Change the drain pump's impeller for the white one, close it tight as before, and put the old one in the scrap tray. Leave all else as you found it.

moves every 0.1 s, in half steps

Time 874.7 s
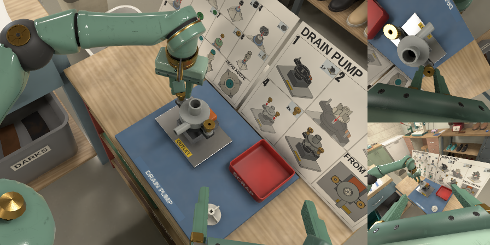C559 R525601284509551586599501489110e569623217 L501680373499600500404499528025e429622358

L501498498499452497500e498508505
L501498498500412500500
L501498498500392500500
L501498498498388499500
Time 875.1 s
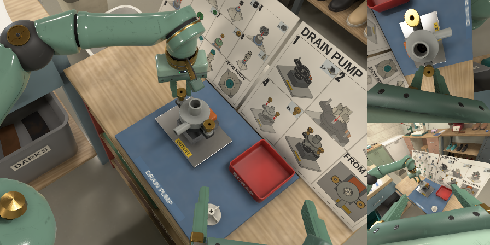C559 R525601284509551586599501489110e569623217 L501680373500600501403500474025e429623359

L501498498498388499500
L501498498497386501500
L501498498497386501500
L501498498498388499500e500516504
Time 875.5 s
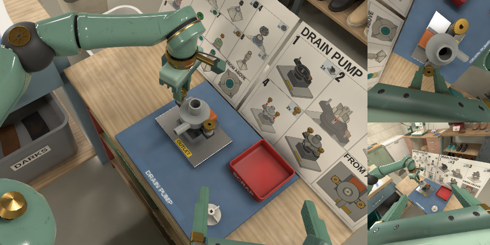C559 R525601284509551586599501489110e569623217 L501680373500600501454500411025e429624359

L501498498498388499500
L501498498498386499500
L501498498498386499500
L501498498496388498500
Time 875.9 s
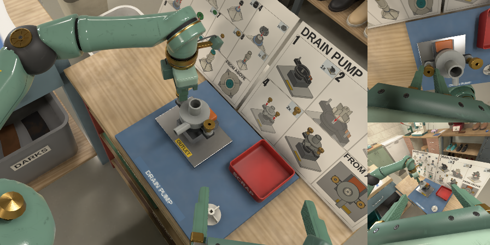C559 R525601284509551586599501489110e569623217 L501680373500600501535501406025e429627360

L501500498496388498500
L501500498498386499500
L501500498498386499500
L501500498498386499500
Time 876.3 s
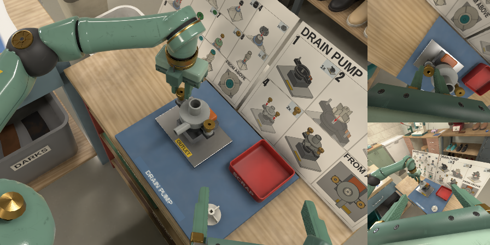C559 R525601284509551586599501489110e569623217 L501680373500600501593501463025e429629360

L501500498498386499500
L501500498498386499500
L501500498496388498500e498522504
L501500498496388498500
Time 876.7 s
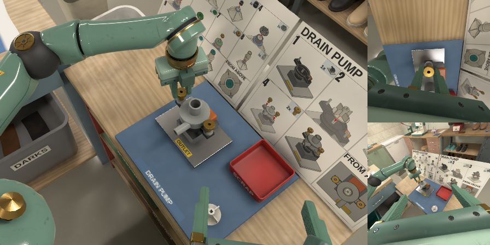C559 R525601284509551586599501489110e569623217 L501680373500600501590500544025e429632361

L501500498497388501500
L501500498497386501500
L499500497497386501500
L498500499497386501500
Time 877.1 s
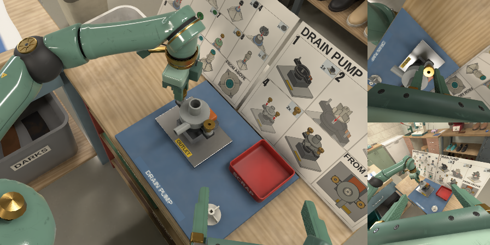C559 R525601284509551586599501489110e569623217 L501680373500600501527499596025e430635361

L498500499497388501500
L500500500498396499500e504524500
L500500500498434499500
L500500500498476499500
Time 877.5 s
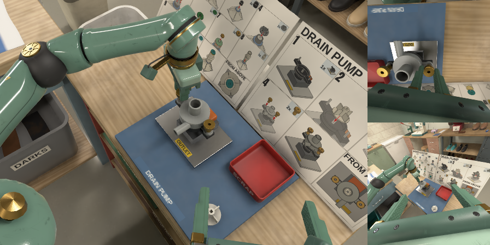C559 R525601284509551586599501489110e569623217 L501680373500600501459499591025e430639361

hold
hold
L498500499498500499515
L498500499498500499511
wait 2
